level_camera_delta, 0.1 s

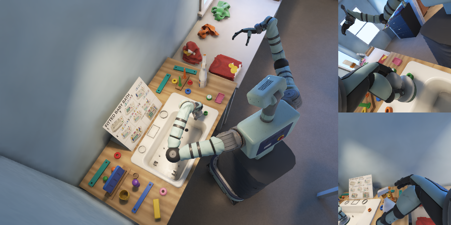R 369 1136 1102, -56 47 -68, -78 0 63, 81, tips 12 -9 103, 18 88 104, 3 89 106. L 85 1371 729, 0 100 1, -69 1 -73, 20, tips 13 -23 104, 20 -56 105, 3 -54 105. Base. Camera 1597, -7 88 47, 100 8 0

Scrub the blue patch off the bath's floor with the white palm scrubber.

R500500500t500500500i500500500m500500500 L470520460499518500485t503473489i497520492m501509496 B500500500
